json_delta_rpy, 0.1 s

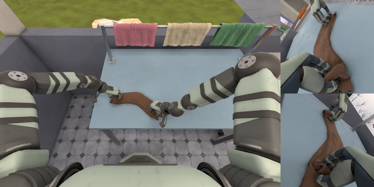R 412 -86 815, 0 1 -100, 72 69 1, 22, tips 13 22 105, 17 57 105, 3 57 105, -10 52 102. L 510 160 815, 1 -1 -100, -17 99 -1, 20, tips 12 -23 105, 18 -55 106, 4 -55 105, -11 -51 102. Base. Head 0 57. Camera 123 0 1477, 54 0 -84, 0 -100 0

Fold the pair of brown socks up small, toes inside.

{"right": {"position": {"x": 0.8, "y": 0.8, "z": 0.1}, "grip": 0.18, "thumb": {"thumb_x": 0.0, "thumb_y": 1.0, "thumb_z": 0.0}, "index": {"index_x": 0.0, "index_y": -1.3, "index_z": 0.0}, "middle": {"middle_x": 0.0, "middle_y": -2.1, "middle_z": -0.2}, "ring": {"ring_x": 0.0, "ring_y": -1.8, "ring_z": 0.8}}, "left": {"grip": 0.12, "thumb": {"thumb_x": 0.0, "thumb_y": -2.1, "thumb_z": 0.1}, "index": {"index_x": 0.0, "index_y": 1.2, "index_z": 0.1}, "middle": {"middle_x": 0.0, "middle_y": 1.1, "middle_z": -0.1}, "ring": {"ring_x": 0.0, "ring_y": 1.1, "ring_z": 0.0}}}
